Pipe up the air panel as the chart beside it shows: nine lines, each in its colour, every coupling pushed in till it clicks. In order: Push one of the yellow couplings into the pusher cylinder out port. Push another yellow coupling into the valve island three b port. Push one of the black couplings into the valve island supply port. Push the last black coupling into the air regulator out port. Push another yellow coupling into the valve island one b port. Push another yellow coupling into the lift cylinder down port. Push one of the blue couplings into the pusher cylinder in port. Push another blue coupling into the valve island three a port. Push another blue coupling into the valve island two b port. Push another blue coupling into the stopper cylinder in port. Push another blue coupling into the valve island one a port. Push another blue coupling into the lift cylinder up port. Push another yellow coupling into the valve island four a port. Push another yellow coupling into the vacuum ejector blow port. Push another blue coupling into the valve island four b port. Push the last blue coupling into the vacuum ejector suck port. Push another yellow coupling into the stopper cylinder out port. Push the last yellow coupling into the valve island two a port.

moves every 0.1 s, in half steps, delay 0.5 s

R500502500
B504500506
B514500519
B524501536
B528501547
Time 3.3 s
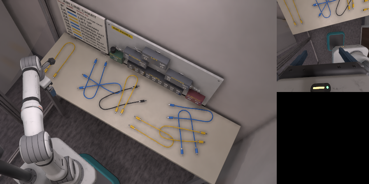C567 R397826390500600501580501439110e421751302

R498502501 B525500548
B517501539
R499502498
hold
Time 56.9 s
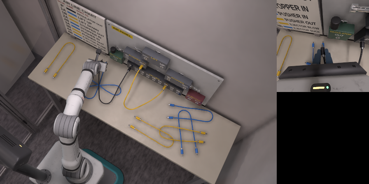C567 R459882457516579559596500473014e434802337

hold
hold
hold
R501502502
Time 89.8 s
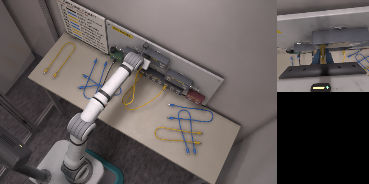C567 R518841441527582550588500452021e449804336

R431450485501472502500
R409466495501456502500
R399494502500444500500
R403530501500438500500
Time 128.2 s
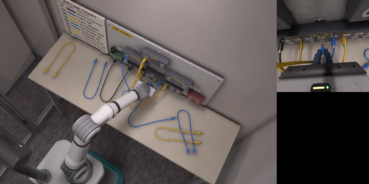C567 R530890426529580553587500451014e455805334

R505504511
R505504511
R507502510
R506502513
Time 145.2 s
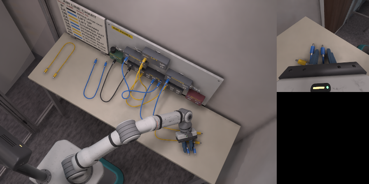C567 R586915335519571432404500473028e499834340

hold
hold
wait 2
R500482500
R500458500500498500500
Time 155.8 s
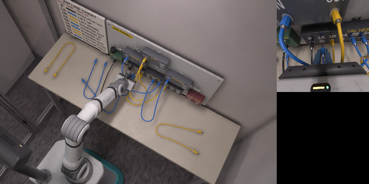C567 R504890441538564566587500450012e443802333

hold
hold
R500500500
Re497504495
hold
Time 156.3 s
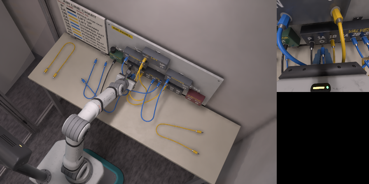C567 R504890441538564567587500451012e444802334

Re497512492
Re496514491
Re496516491
Re496514491
Re496516491
Re495518489
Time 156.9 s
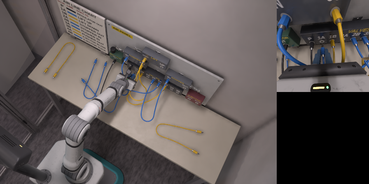C567 R504890441538564567587500451012e444803334

Re495520489
Re496518491
Re496518491
Re497516492
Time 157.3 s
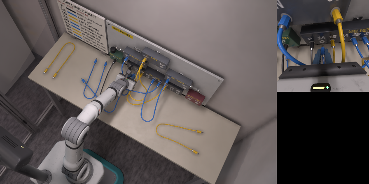C567 R504890441538564567587500451012e443806332

Re497516492
Re495514493
hold
Re498510497
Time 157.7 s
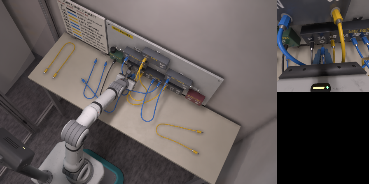C567 R504890441538564567587500451012e442810330

R500504500
hold
hold
hold
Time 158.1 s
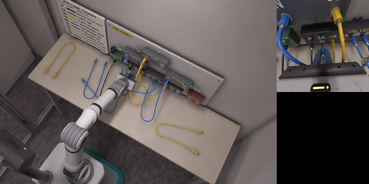C567 R504890441538564567587500451012e441814328

hold
hold
hold
hold
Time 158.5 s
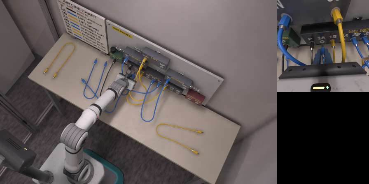C567 R504890441538564567587500451012e440815328

R501502502
R505502507
R504502509
R505502511
R505502511502498499500
R507502510
R507502510
R505502511
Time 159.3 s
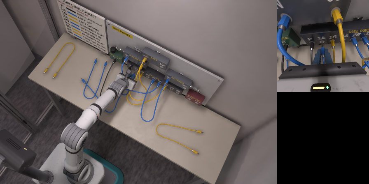C567 R504890441538564567587500451012e441815329

R505504511
R505502511
R507502514
R509502516
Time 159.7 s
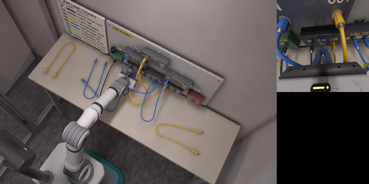C567 R505890444537564567588500452012e442816330

R509502516
R510502518
R512502521
R514504524
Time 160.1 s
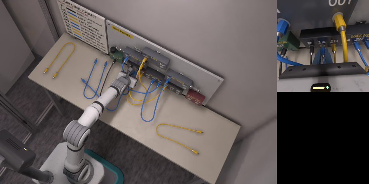C567 R506890445537564567588500452012e443816332

R513504523
R502504503500500500500
hold
hold
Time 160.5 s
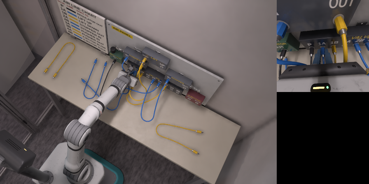C567 R506890446537564567588500452012e443817333

hold
hold
hold
R501502502500500500500
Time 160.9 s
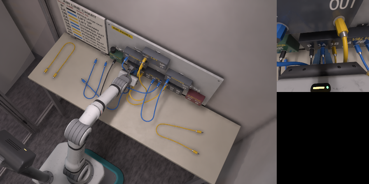C567 R507890447537564567588500452013e444817334

hold
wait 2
R500502500500500500500
hold
hold
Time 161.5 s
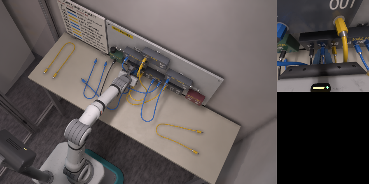C567 R507890447537564568588500452012e444817333

hold
hold
R500502500498500501516
hold
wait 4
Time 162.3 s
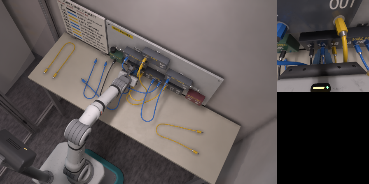C567 R507890447537563568588500452012e444817333

R495500493
R488494479497502502500
R479478459497504502500
R468458440498506501500
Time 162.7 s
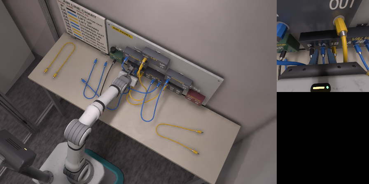C567 R507890447537563568588500452028e443817333

R463436429500510500500
R465420425498510501500
R469410427497504502500
R468404432495494503500
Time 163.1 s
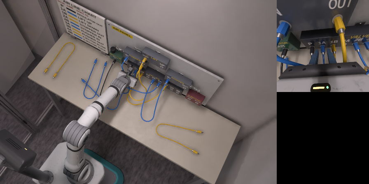C567 R505888444537564567587500451028e442816331

R449418455493480505500
R417446489491462504500
R392470519491450504500
R382480530491446504500
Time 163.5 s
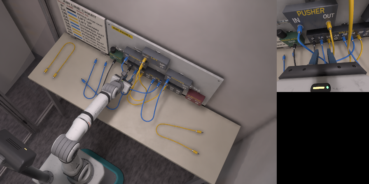C567 R498874429541565564584500446028e433812315

R382496533490442502500
R385520538490440502500
R395546541488440501500
R408572539487442499500
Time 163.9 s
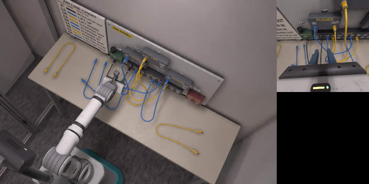C567 R484858422527569567593500463028e426812301

R419590537487446499500
R423598534490448500500
R427600531494450499500
R427600529496452498500
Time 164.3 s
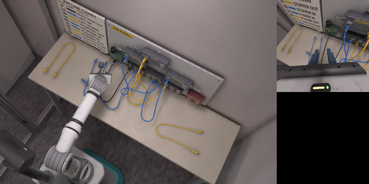C567 R459859429498575567600499504028e427812303

R432598525496456498500
R442596521496462498500
R461584515497472499500
R480566506
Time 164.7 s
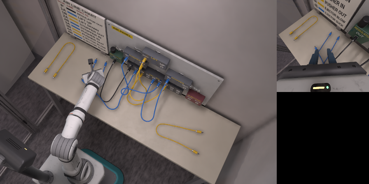C567 R442878437475580554591500542028e431812316

R493542500500496500500
R499518498
hold
hold
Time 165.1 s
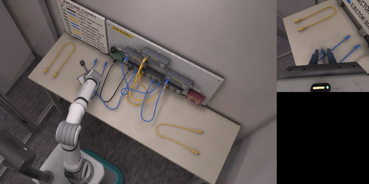C567 R429898442462582542574500567028e434815331

hold
R500502500
hold
hold
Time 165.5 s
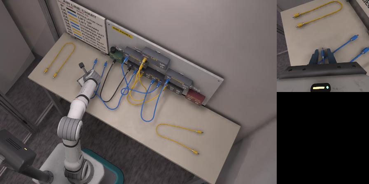C567 R427905442460583540571500570028e435817337

R502522496
R502540492
R501548494
R501544497
R502530499
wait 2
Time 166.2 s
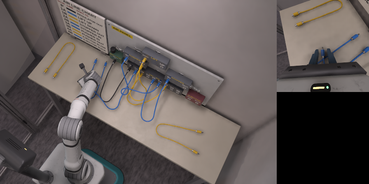C567 R427908442460583540571500570028e435817338

hold
hold
R499502498500500500472
hold
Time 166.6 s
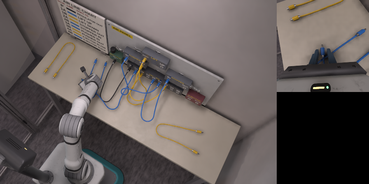C567 R428915441460582540571500570028e436818341

hold
hold
hold
hold
R500490500
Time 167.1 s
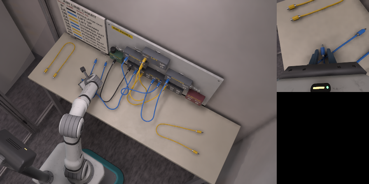C567 R427915441460582540571500570024e435818341

R501468502
R509440499500502500500
R523416494500508500500
R541400489500516500500
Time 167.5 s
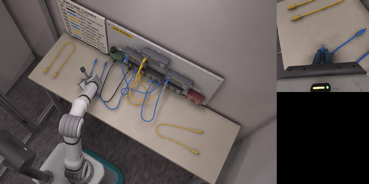C567 R427915441460582540571500570013e435818341

R560396485500524500500
R575400482500528500500
R581402480500530500500
R584404481500534500500
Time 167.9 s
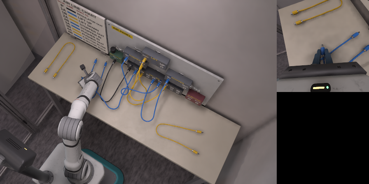C567 R429906441461583541572500569013e435817337

R590410482500536500500
R594416481500538500500
R600422479500540500500
R604428479500542500500
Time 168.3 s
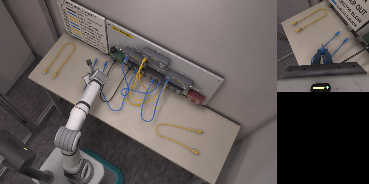C567 R442883437469582548584500555013e434814325

R608432481499542498500
R608434481501542497500
R608434481502544499500
R610436480500544500500
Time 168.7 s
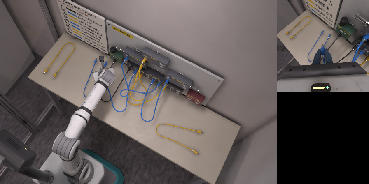C567 R462863433482582554595501530013e433813317

R612440483499544498500
R618454484501542497500
R623476488502538499500
R624502492502530499500
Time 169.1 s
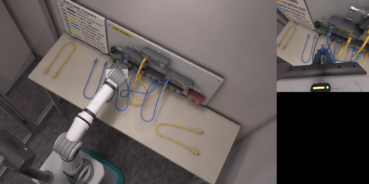C567 R485848428500582558600500499013e435813317

R618522498502524499500
R598528500502518499500
R573526500499512498500
R543518499499508498500
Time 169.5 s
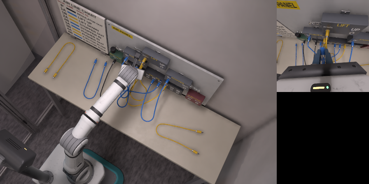C567 R510836423518582555595500468013e441814322

R517510500
R502504499
hold
hold
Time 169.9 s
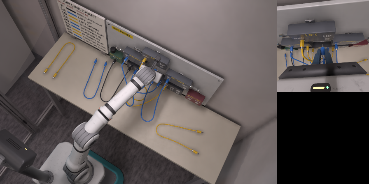C567 R533839423527581552588501453013e452817330

hold
hold
hold
hold
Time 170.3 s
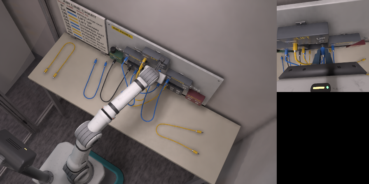C567 R537841423529581551587500451013e455819332

R500502500
R501502504502500499500
R502502510
R504502512503500498500
R505504511
R504502509
R504502509
R506502508
R505502511
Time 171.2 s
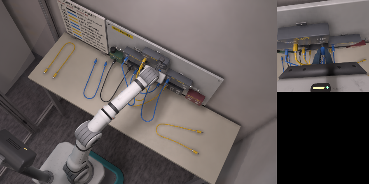C567 R537841424529581551587500451013e455819332

R506502513
R507502514
R507502514
R510502518
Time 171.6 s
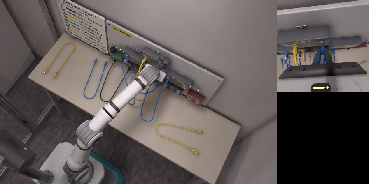C567 R538841426530580552587500451014e456820334

R509502520
R510504522
hold
hold
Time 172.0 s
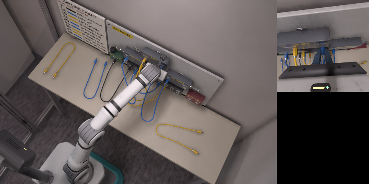C567 R539841427529581551587500451013e458821336

R504502509
R503502508
R502502506
hold
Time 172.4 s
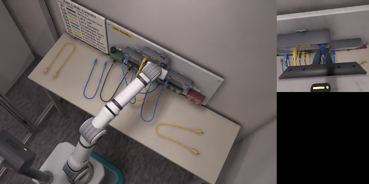C567 R539841429529581551587500451013e460822337

hold
R501502502500500500500
hold
hold
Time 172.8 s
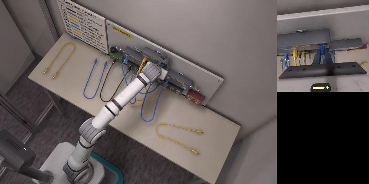C567 R539841429529581551587500451013e459821337

hold
R500502500
hold
hold
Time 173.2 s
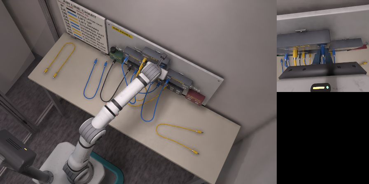C567 R539841429529581551587500451013e459821337

hold
R500502500500500500515
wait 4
R497492492
R494478480502502499500
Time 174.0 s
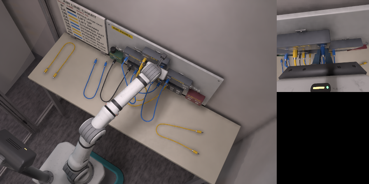C567 R539841429529580552587500451017e459821336

R508458463503512498500
R534446447503524498500
R563474437503536498500
R580518433503544498500
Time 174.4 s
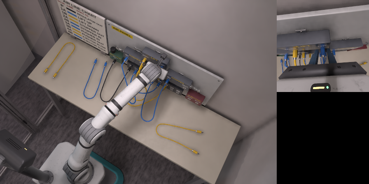C567 R539841428529581552587500451028e459821336

R586552431502546496500
R584568432502546496500
R580576433504546495500
R578580434503544493500
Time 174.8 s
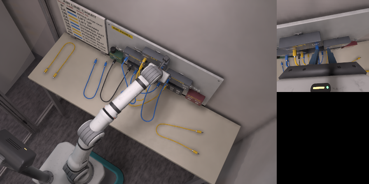C567 R544832420537579549580500440028e458820334

R577582432501542494500
R575584433501542497500
R574586434501542497500
R572588435499540496500
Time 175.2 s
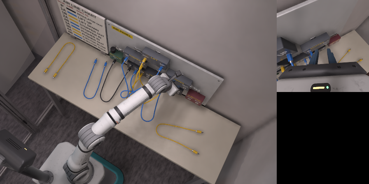C567 R562843405553577536556501417028e459819330

R570590437499538496500
R569592438498538497500
R566594437498536497500
R563596440499532496500
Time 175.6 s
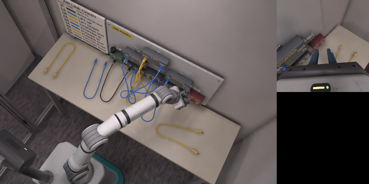C567 R578860390563575519527501404028e462820329

R554598445499528496500
R544596455499524496500
R528582471499516496500
R513564486501508497500
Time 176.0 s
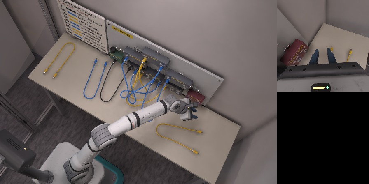C567 R593878377568574499499500400028e472825332

R502538496
R500518500
hold
hold
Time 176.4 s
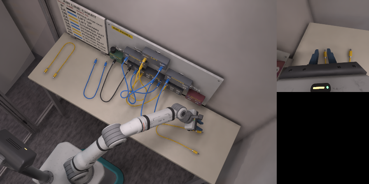C567 R604899366568572486479500402028e483832334

hold
R494520499
R490538500499500498500
R491548501
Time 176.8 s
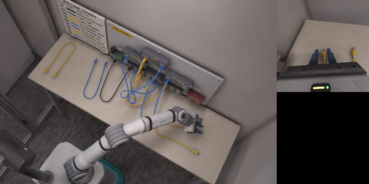C567 R605905365569571484477501403028e486835335

R497544502
R500530500
hold
hold
hold
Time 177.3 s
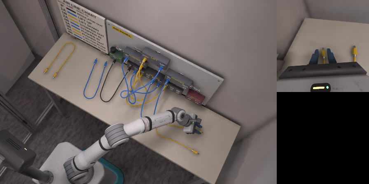C567 R604909365569571484477500403028e486835336

hold
R500502500500500500472
hold
hold
